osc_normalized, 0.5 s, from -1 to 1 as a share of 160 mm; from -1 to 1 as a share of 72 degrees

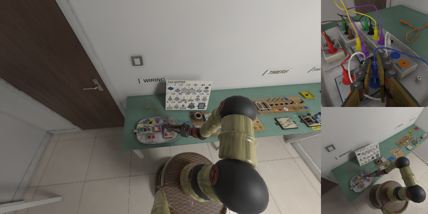R 409 105 74, 39 79 -46, 90 -44 1, 12. Base. Camera 45 189 937, 56 -2 -83, -3 -100 0

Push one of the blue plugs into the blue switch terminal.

[-0.039, -0.081, 0.013, 0.000, 0.000, 0.000, 0.86, 0.000, 0.000, 0.000]
